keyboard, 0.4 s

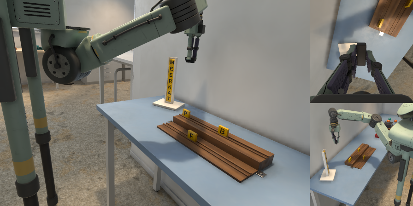R 170 69 926, 0 100 0, -57 0 -82, 18. Base. Camera 1127, 2 32 95, 100 -6 0

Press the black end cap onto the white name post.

> a40 r20 w83 q2 x18
